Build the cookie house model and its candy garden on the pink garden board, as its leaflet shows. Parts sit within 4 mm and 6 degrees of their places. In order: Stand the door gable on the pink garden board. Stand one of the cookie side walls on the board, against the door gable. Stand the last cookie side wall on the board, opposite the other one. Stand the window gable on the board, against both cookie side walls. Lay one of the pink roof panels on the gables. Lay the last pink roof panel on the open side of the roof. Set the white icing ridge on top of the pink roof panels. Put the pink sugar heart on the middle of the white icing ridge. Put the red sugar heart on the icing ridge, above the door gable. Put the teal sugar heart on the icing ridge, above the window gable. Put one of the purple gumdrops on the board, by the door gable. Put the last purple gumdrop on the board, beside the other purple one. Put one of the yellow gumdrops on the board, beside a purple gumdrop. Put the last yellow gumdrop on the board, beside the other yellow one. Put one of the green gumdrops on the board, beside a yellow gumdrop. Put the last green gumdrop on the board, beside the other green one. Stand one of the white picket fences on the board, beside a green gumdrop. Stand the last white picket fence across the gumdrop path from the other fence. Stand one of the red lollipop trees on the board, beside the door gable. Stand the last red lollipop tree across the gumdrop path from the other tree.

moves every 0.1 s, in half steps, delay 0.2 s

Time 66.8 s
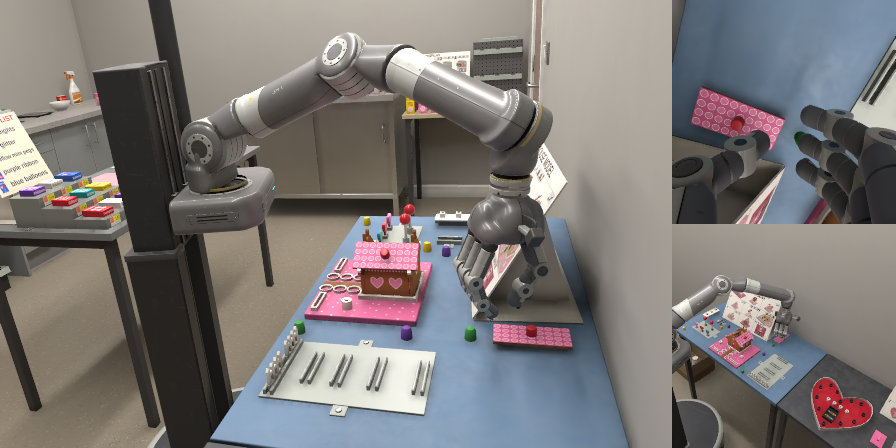C519 R563609454495600500400495500027t500474675i530524678m500524678r470524678e507521531

R542522513498534495500
R536528512500528496500
R527532508500520496500
R514530502499512497500
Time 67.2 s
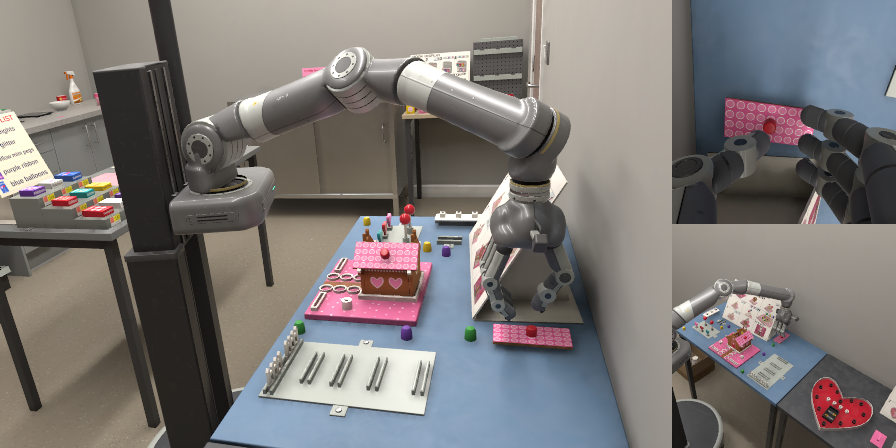C519 R572614457499600501403498524027t500474676i530524678m500524678r470524678e510528531

R506518501
hold
hold
hold
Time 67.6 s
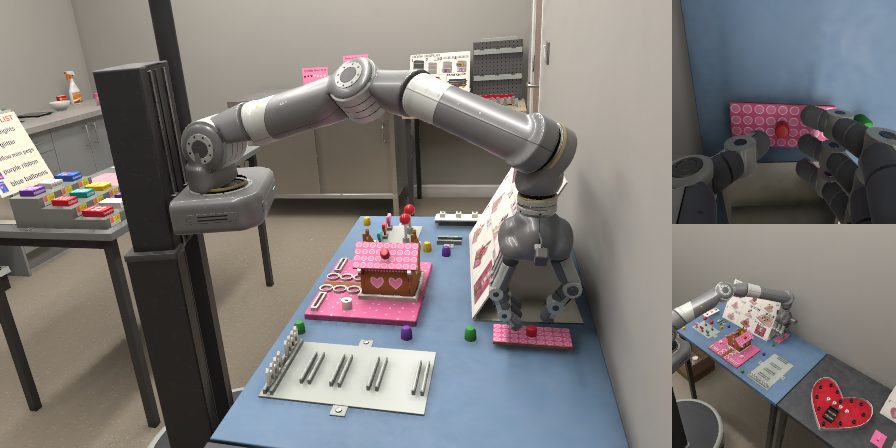C519 R573618457499600500404499527027t500474676i530524678m500524678r470524678e510531531

R499514502499500497500
R499528502
R499530502
R500524500
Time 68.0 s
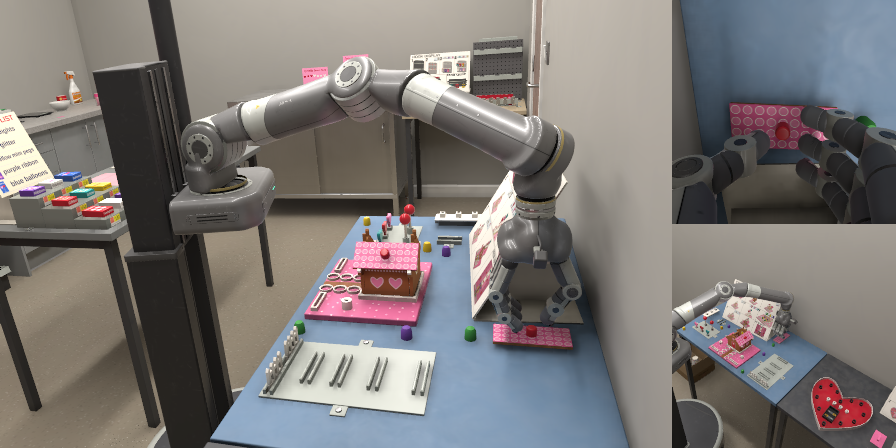C519 R573621457500600500404500527027t500474676i530524678m500524678r470524678e511531531

R500514500
hold
hold
Rt500503500i500497500m500496500r500496500
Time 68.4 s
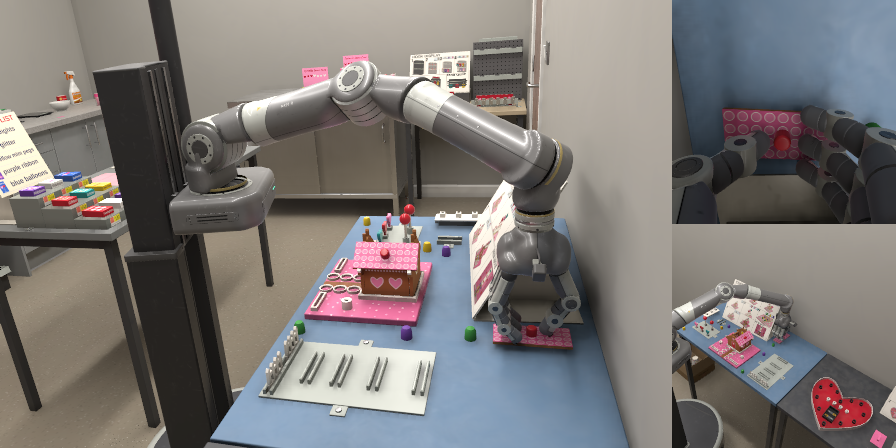C519 R573624457500600500404500527027t500474676i530524678m500524678r470524678e511533531

Rt500504500
Ri500496500m500495500r500496500
Rt500504500i500496500m500495500r500496500
Rt500504500m500496500r500496500
Rt500504500i500496500m500495500r500496500
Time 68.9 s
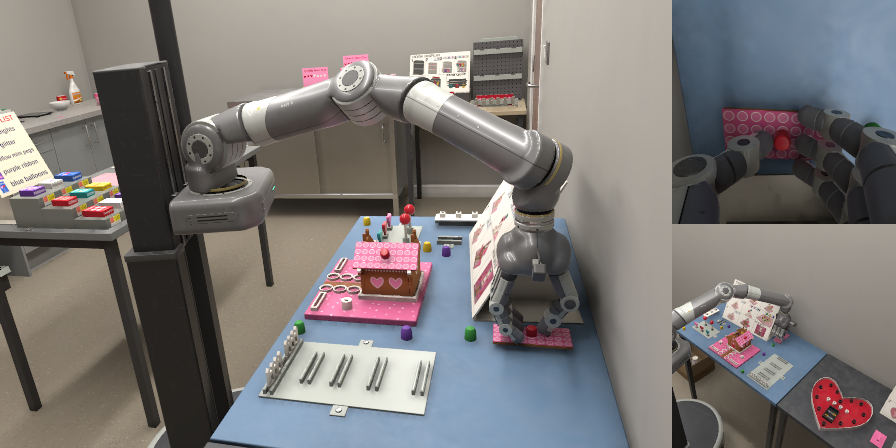C519 R573624457500600500404500527018t500478675i530520678m500519678r470520678e511532531

Rt500504500i500496500m500495500r500496500
Rt500499500m500501500r500496500
Ri500496500r500496500
Ri500496501m500501500r500496501
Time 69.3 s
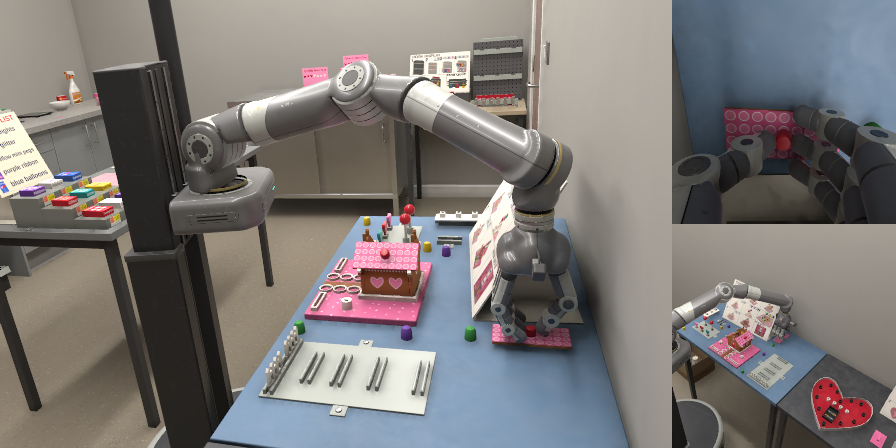C519 R573624457500600500404500527014t500480676i530516678m500517679r470515678e511532531

Rr500495500
Ri500495500r500495500
Ri500494500r500495500
Rt500501500i500499500m500498500r500499500
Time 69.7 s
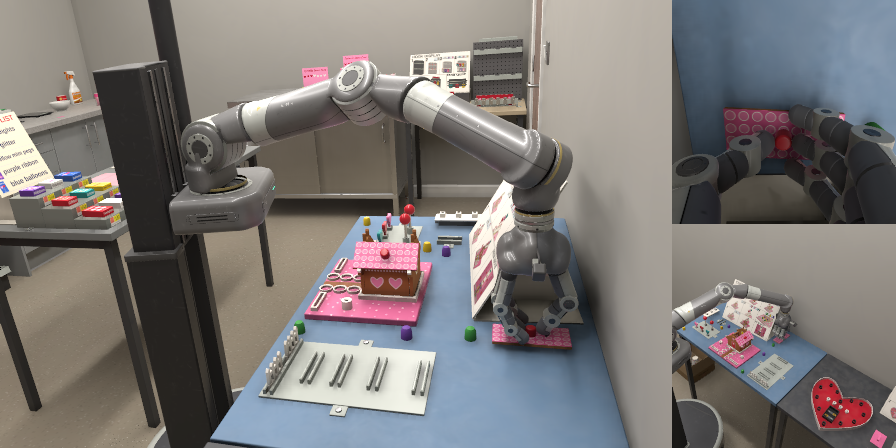C519 R573624457500600500404500527016t500478676i530512678m500518678r470510678e511532531

Rt500506499i500498499m500496499r500498499
Rt500510497i500497498m500494498r500497498
Rt500510497i500496498m500494498r500496498
Rm500493498
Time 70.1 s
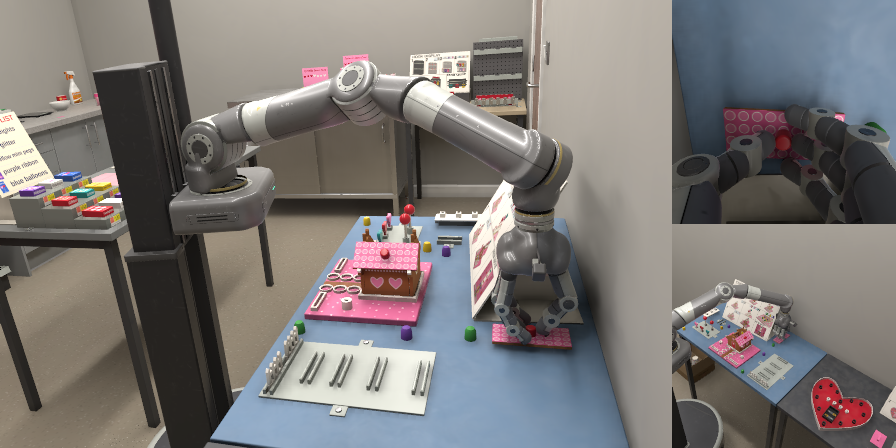C519 R573624457500600500404500527013t500481675i530507677m500517678r470506677e511532531

Ri500498499m500492498
Rr500498500
hold
R500498500500498500500
R496486500501496498500
R491472500501492498500
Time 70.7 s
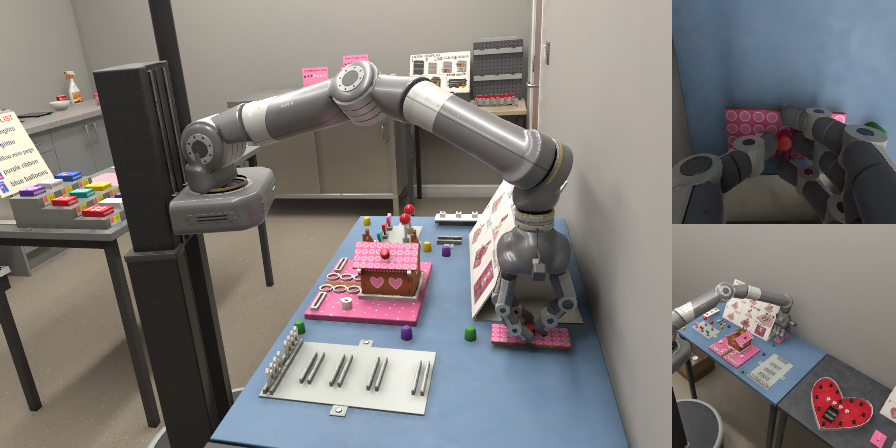C519 R573624457500600500404500527012t500482675i530505676m500518679r470503676e511533531

R482464500503482499500i500499500m500490497
R474468499507472499500
R467474495509468500500
R465478495509466500500
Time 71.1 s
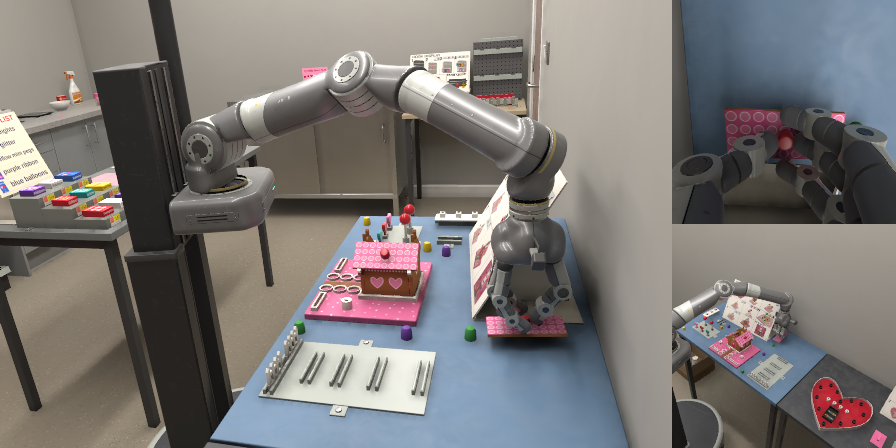C519 R569617457501600503401501513012t500482675i530505676m500518679r470503676e509526531

R466480497508464502500
R466482497508464502500
R463484498508466502500
R463486498508466502500
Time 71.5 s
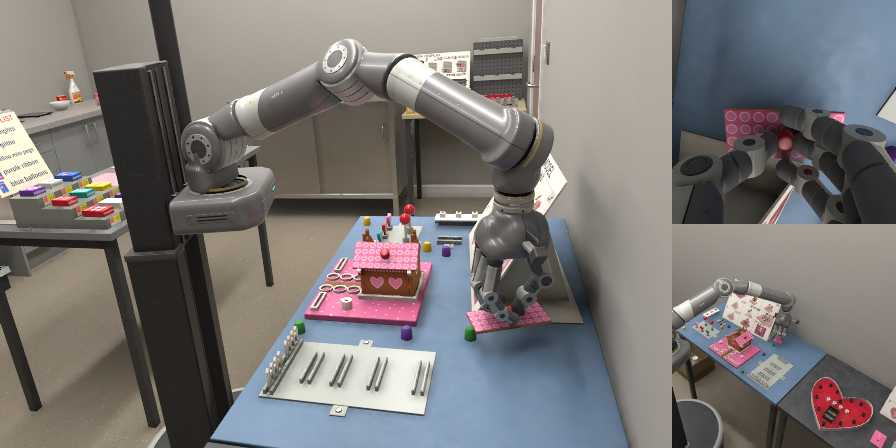C519 R561613457499600510402501483012t500482675i530504676m500518679r470503676e505521528

R466486497508466502500
R466488497507466503500
R466486497506466505500
R467488500508464506500
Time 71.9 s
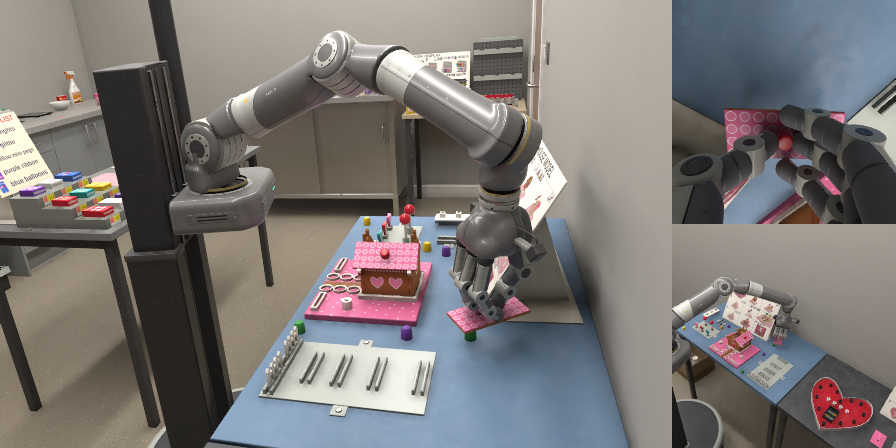C519 R554610456495599514408501460012t500482675i530504676m500518679r470503676e502517525

R467488500508464506500
R465488499506466505500
R466486502506466505500
R467486504506466505500
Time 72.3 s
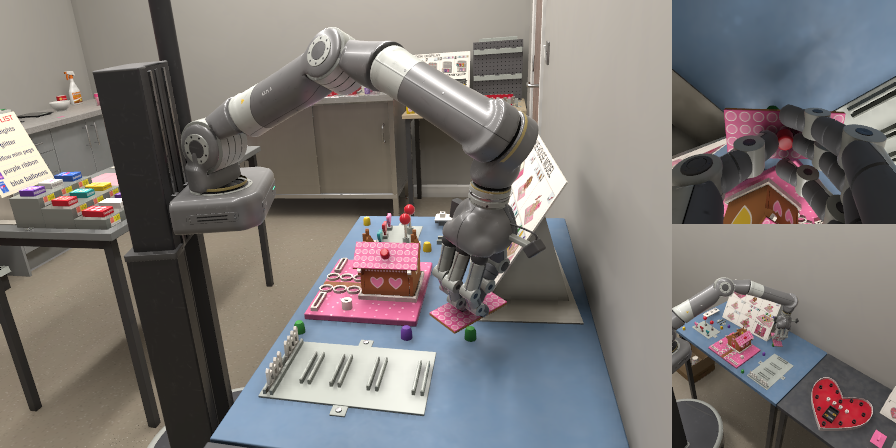C519 R545607456486598516425500434012t500482675i530504676m500518679r470503676e499515523

R467488504506466507500
R467486509506464507500
R467484513506464507500
R468484516505466509500
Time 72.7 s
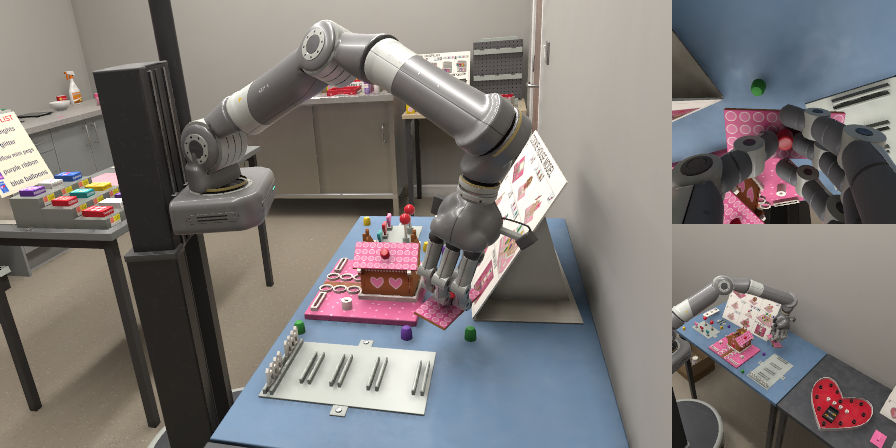C519 R538605457479596516443501418012t500482675i530504676m500518679r470503676e498511524

R470484517503466508500
R470482521503464508500m500489496
R469480528503464508500
R470478532502466510500
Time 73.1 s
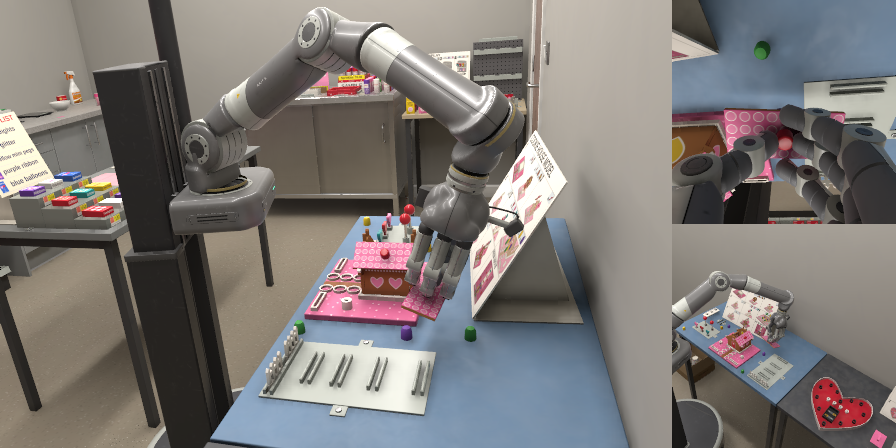C519 R530600462469594510470501404012t500482675i530504676m500518679r470503676e496504529

R471476539500466509500
R473474549500466509500
R474470565500466509500
R477466578500466509500
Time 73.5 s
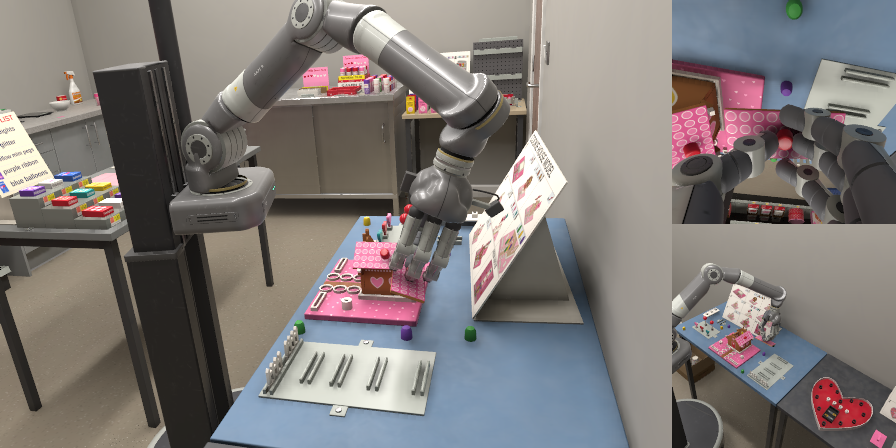C519 R524596470462593503493500400012t500482675i530504676m500518679r470503676e492494538

R480466586500466509500
R484466592499466511500
R489472590498466510500
R496478584498464510500
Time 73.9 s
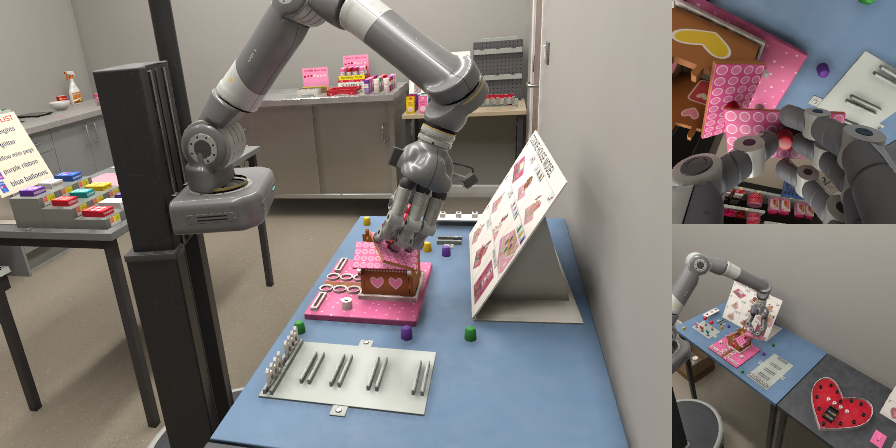C519 R519589488457590491520500402012t500482675i530504676m500518679r470503676e484482553

R497484576498466510500
R501490569498466508500
R503494563498466508500
R506498558497466507500
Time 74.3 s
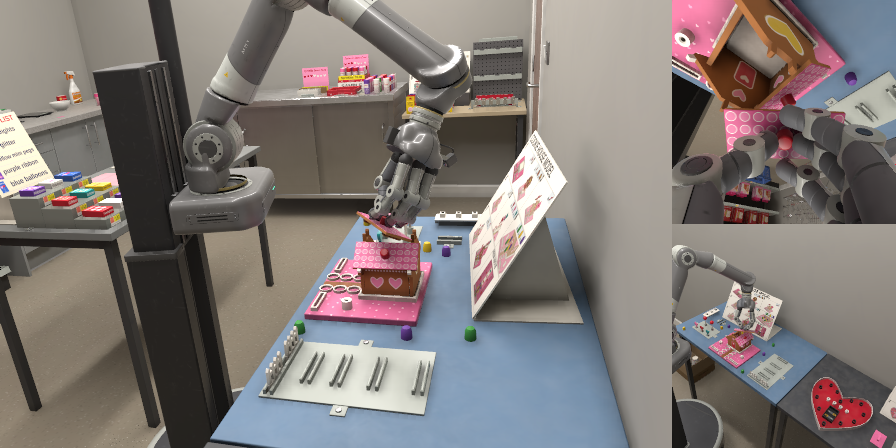C519 R519585504457587477547500412012t500482675i530504676m500518679r470503676e475475564

R509502555495466506500
R511504552495466506500
R511506547495466506500
R510510544495466506500
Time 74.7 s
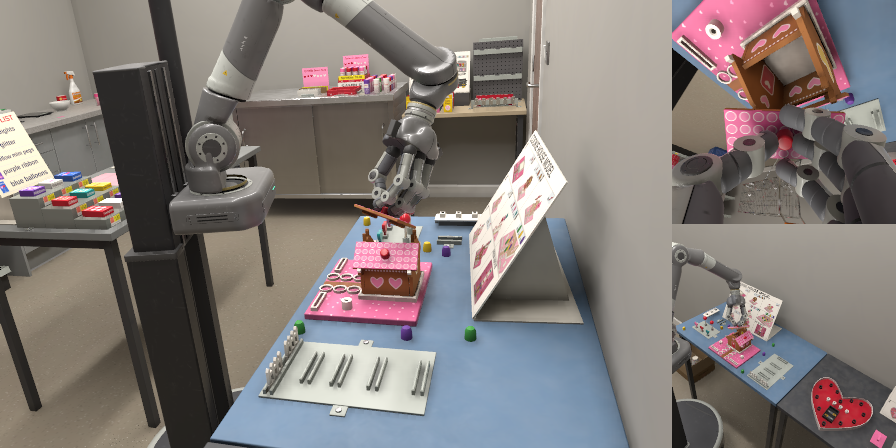C519 R520585516460584463568500427012t500482675i530504676m500518679r470503676e471472571

R511512543495466506500
R513514539493464506500
R510518536494464504500
R507522532494466504500
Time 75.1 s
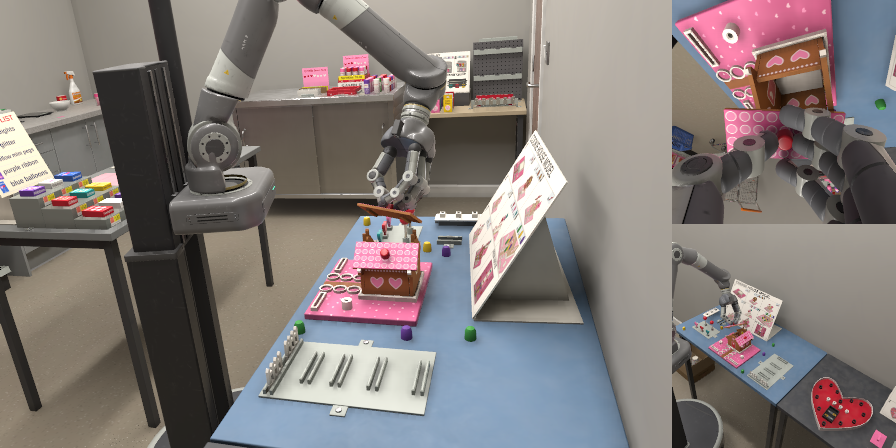C519 R523588526469580449586501448012t500482675i530504676m500518679r470503676e469471576

R505528522495470502500
R504532511496476500500
R500532496497484501500
R495530487499492502500
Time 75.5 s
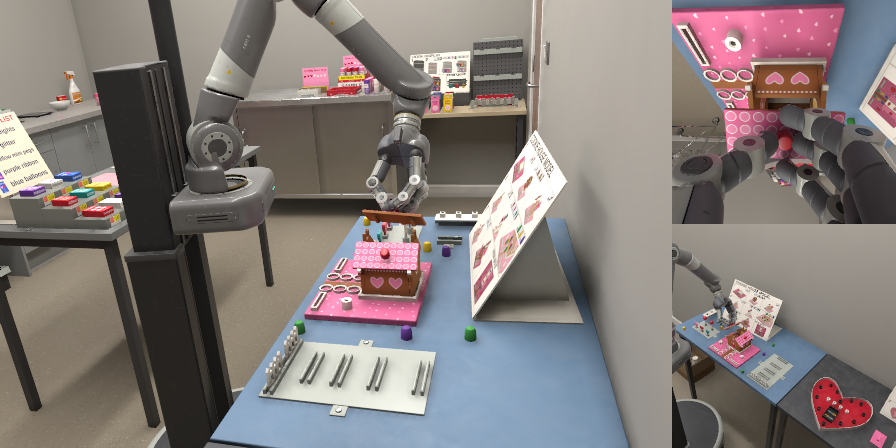C519 R525595530481577439596501471012t500482675i530504676m500518679r470503676e468471580

R496518489
hold
hold
hold
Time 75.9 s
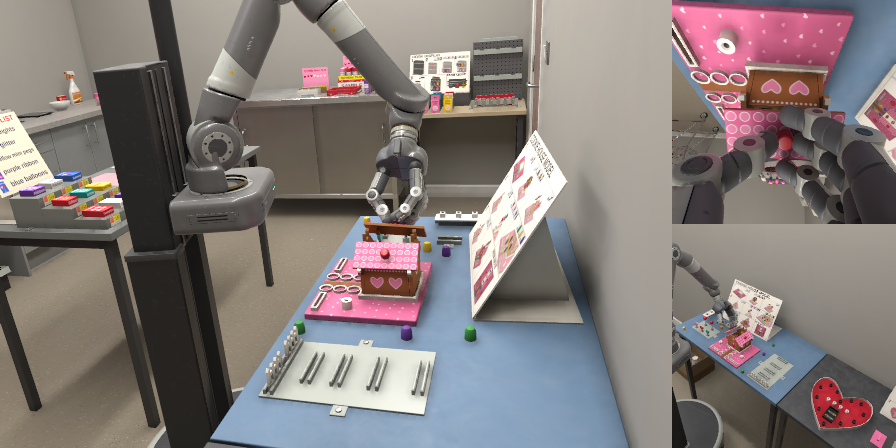C519 R524598528482577439596501473012t500482675i530504676m500518679r470503676e470473580

R500500500499498497500
R497502501495496496500
R495502502494494493500
R494504499t500506498m500488495
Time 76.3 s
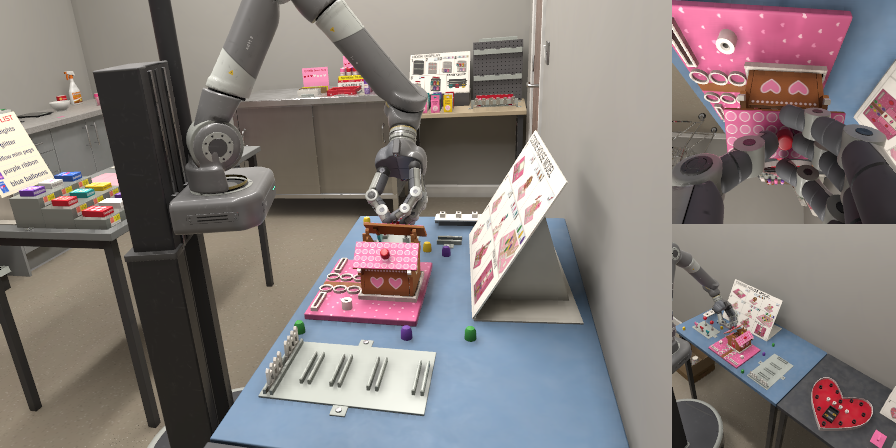C519 R524598528485576437597498475012t500482675i530504676m500518679r470503676e469472580

R495508496
R499510493
R499510493
R496508494498500499500
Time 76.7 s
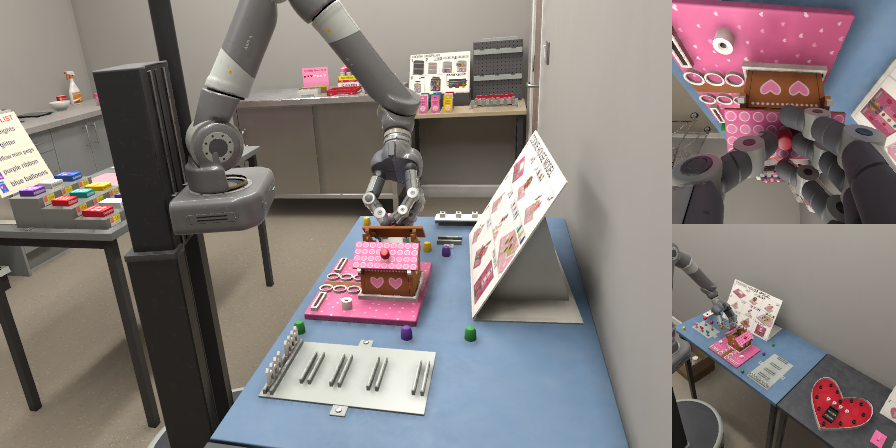C519 R523600528487576436597497476012t500482676i530504676m500517678r470503676e469472581

R496508494
R499508493
R501506494
R499504497
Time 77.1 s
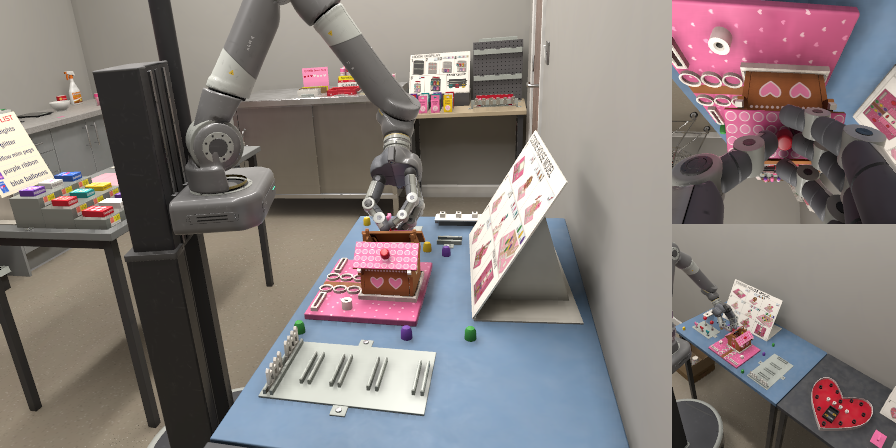C519 R523602526487575435597496476012t500482676i530504676m500517679r470503676e471473581

hold
hold
R500500500500500500500
hold
hold
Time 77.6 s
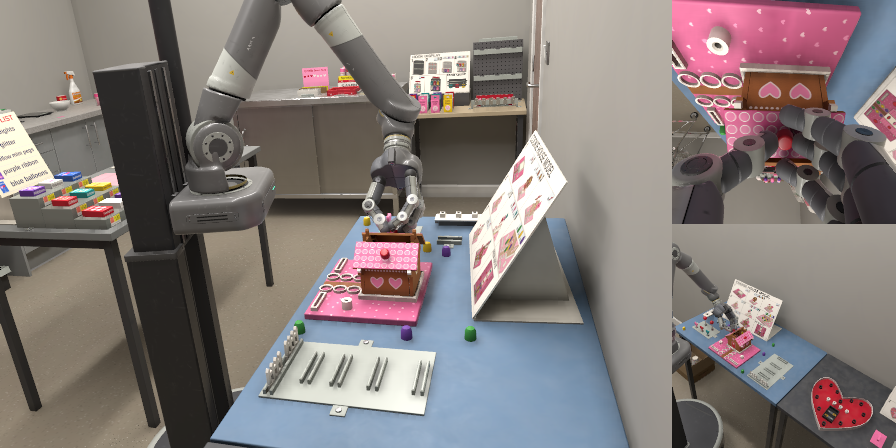C519 R523602526486575436597497476012t500482675i530504676m500518679r470503676e471473581

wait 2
Rt500503499m500494498
Rt500501500m500499500
Rt500498500i500502500m500501500r500502500
Rt500497500i500503500m500503500r500503500
Rt500496500i500505500m500504499r500505500
Rt500491500i500513501m500507499r500513501
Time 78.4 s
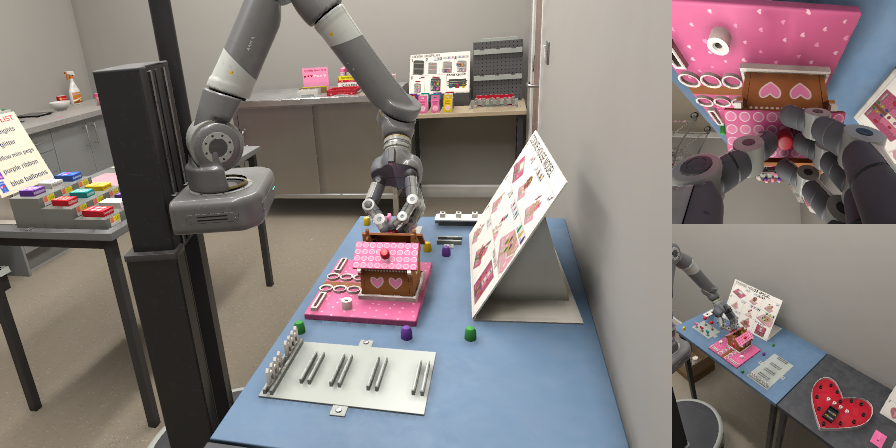C519 R523602526486575436597497476016t500481675i530506676m500520679r470505676e471473581

Rt500488500i500516501r500517501
Rt500488500i500513502m500502500r500515501
Rt500490500i500508501
Ri500504501
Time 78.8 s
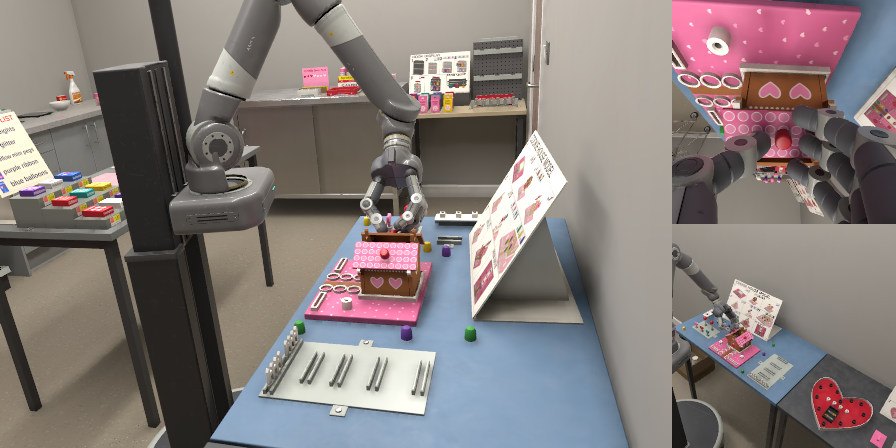C519 R523602526486575436597497476031t500471675i530520677m500526678r470520677e471473581

Rt500496501r500502501
hold
Rt500499501
Rt500500501
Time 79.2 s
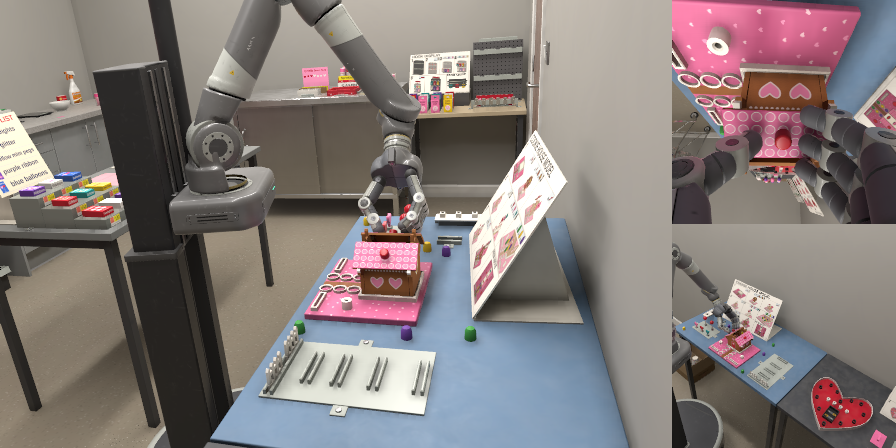C519 R523602526486575436597497476035t500466676i530524678m500525678r470524678e471473581

Rt500501501
Rt500502501
hold
R502498501t500502500
R504492506t500502500
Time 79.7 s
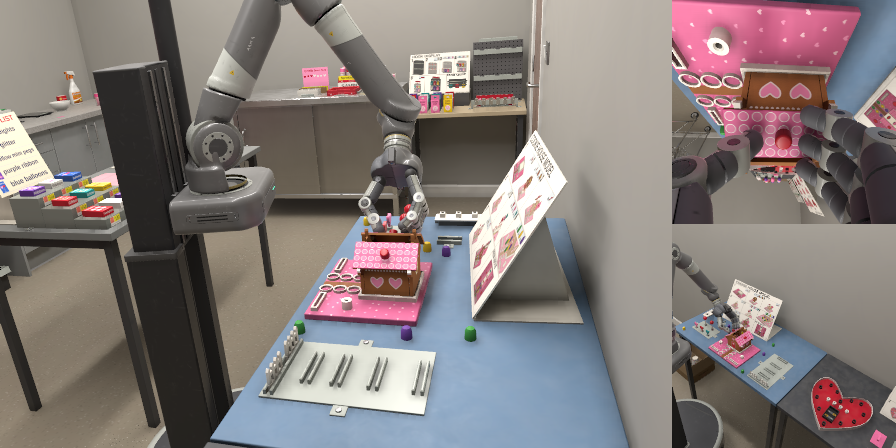C519 R523602526486575436597497476033t500468676i530524678m500525678r470524678e471473581

R503490508t500503500
Rt500505499
hold
R500500500
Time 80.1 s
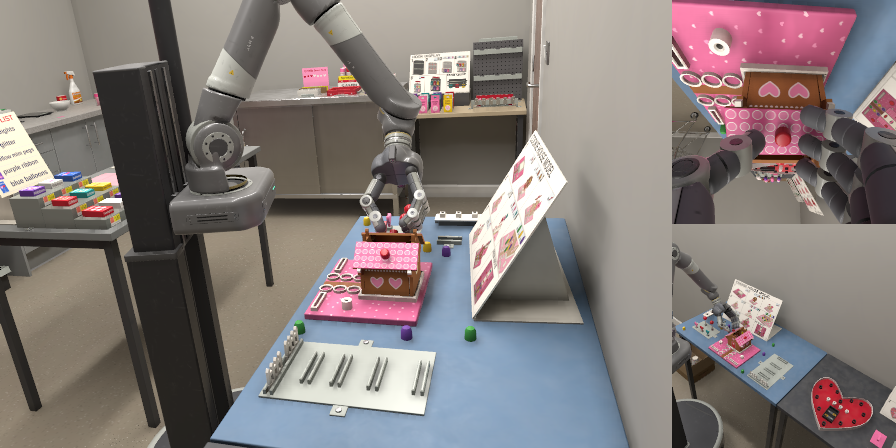C519 R523600528487575436597497476031t500471676i530524678m500525678r470524678e470472581

Rt500501500
R504498506503496499500t500492500i500509500m500509500r500509500
R513494515503492499500t500486500i500515500m500514500r500514500
R523494531507484499500i500513500
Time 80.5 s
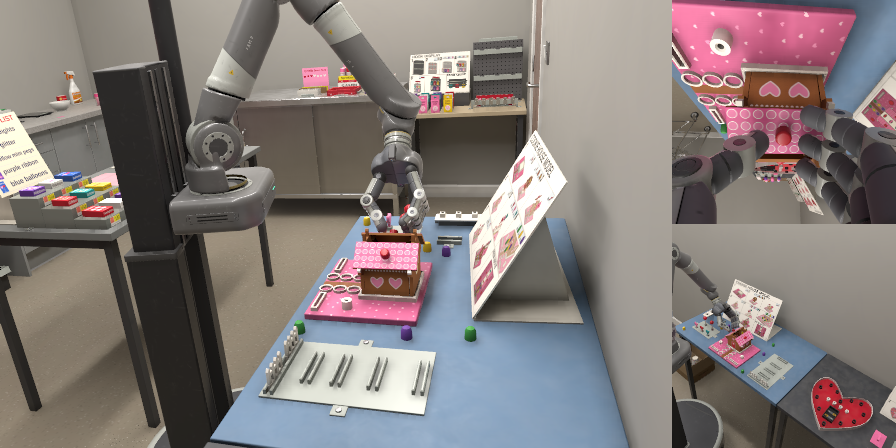C519 R524600528488576436597497477031t500472676i530526678m500526678r470526678e469472581

R534500549512476499500
R543504560514470498500
R547506564514468498500
R546508566513468500500
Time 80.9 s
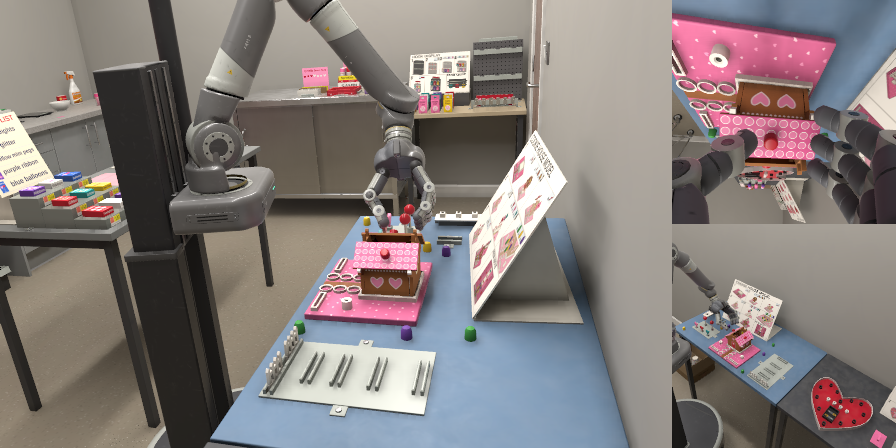C519 R530600536497580440599497490055t500460676i530538678m500538678r470538678e466471581

R545510563515468501500
R544510558517468501500
R542510553516468503500
R539510549516468503500
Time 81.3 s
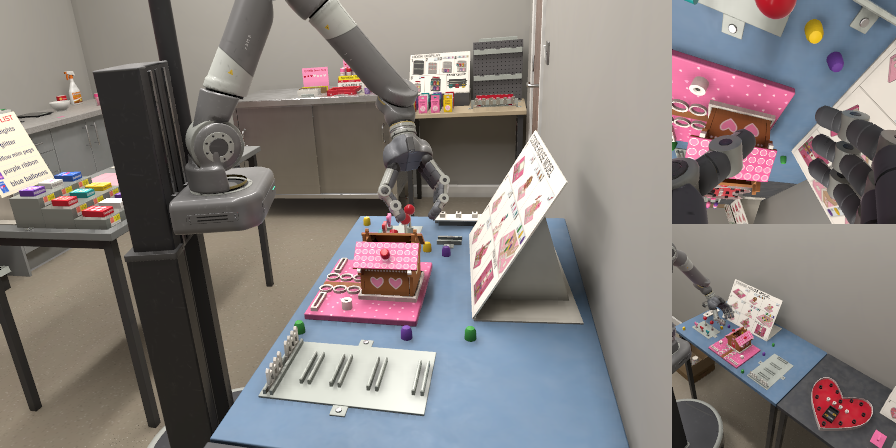C519 R542602552512586451598497518056t500459676i530538678m500539678r470538678e466471581

R537510544516466503500
R531510537515466505500
R528510531515468505500
R528510526514468507500
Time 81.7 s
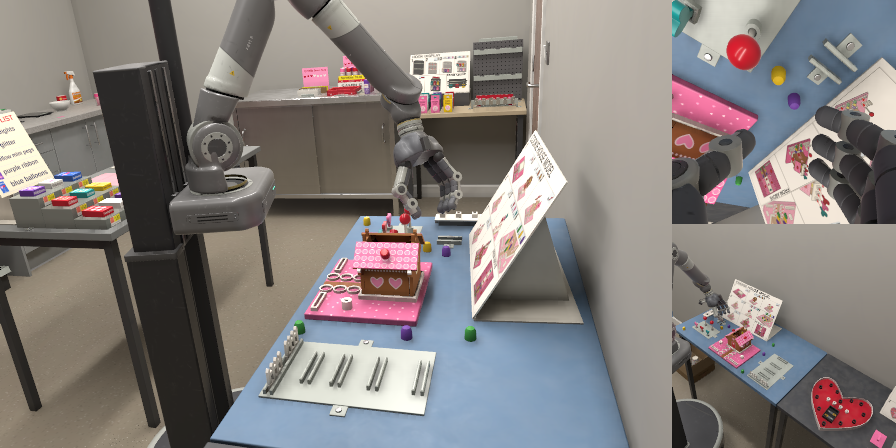C519 R549604562519591463592497539056t500459676i530538678m500539678r470538678e468471578

R525510523514468507500
R522512524514468509500
R523512526514468509500
R524514533511468510500
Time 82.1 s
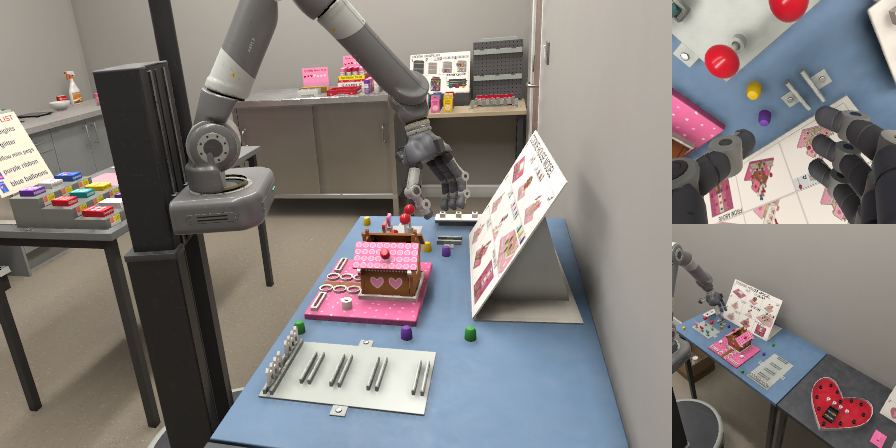C519 R556607569520596479578497563056t500459676i530538678m500539678r470538678e471472573

R525514541511468510500
R528514548510468511500
R530514554509468513500
R531516561509468513500
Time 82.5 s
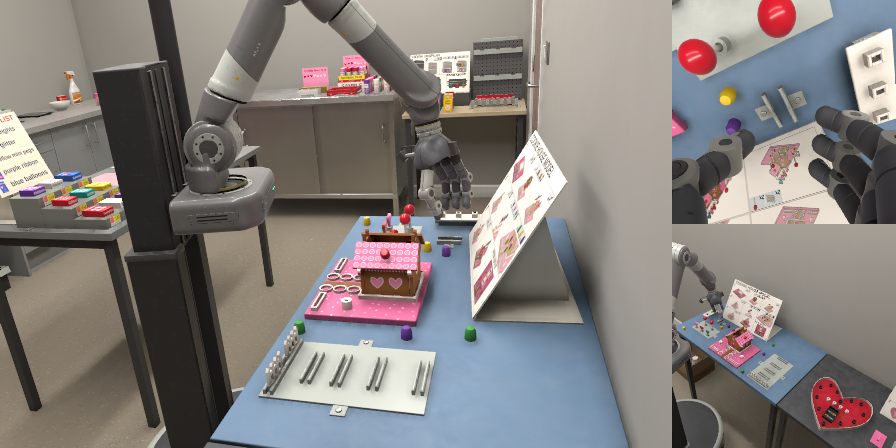C519 R561610579516598491560497580056t500459676i530538678m500539678r470538678e478477568

R531518565509468513500
R530520567507468512500
R529524565506470511500
R524524553505476509500
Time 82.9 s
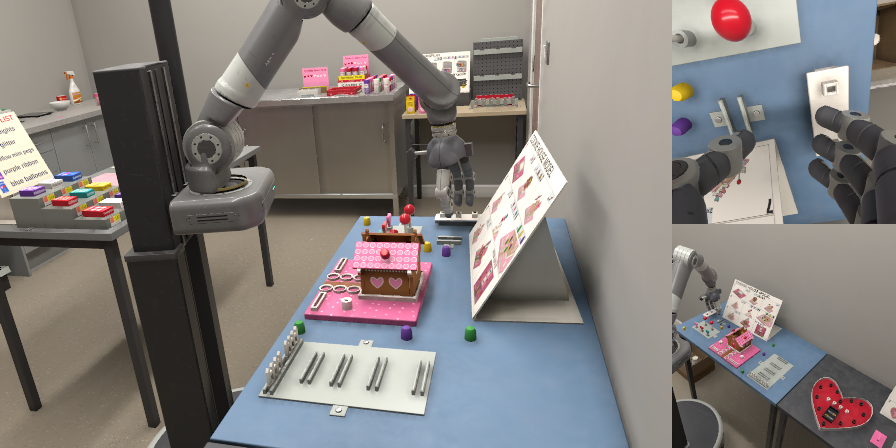C519 R567614591508600499541497591056t500459676i530538678m500539678r470538678e489485567

R518524537504484506500
R509518518501490503500
R503508508
hold
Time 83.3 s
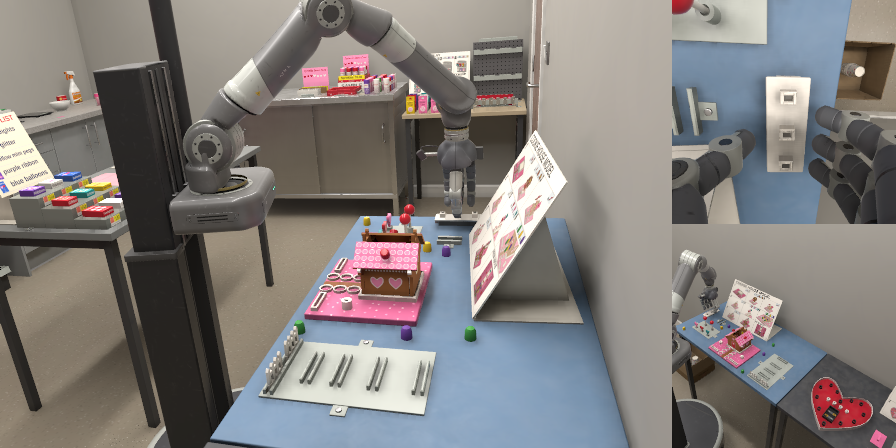C519 R572619601501600503526497597056t500459676i530538678m500539678r470538678e497493569

hold
R501500498
hold
R500502500
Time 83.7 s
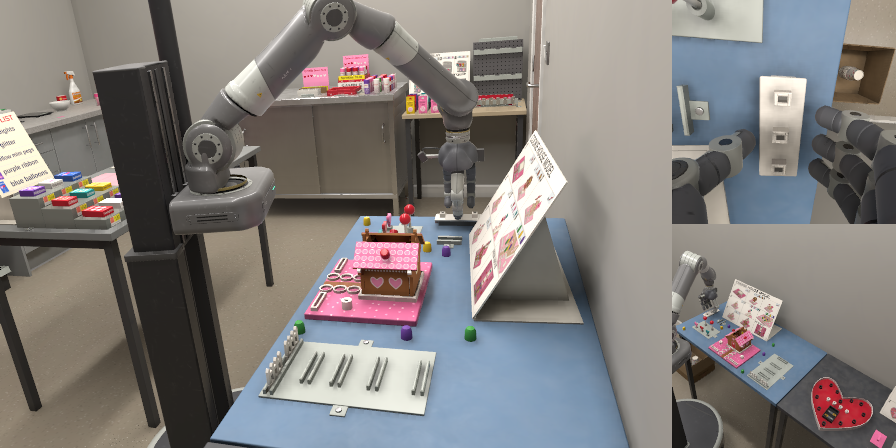C519 R572619602501600503524497597056t500459676i530538678m500539678r470538678e497493569

R499514497
R497526496502502501500
R499528497
R501522498
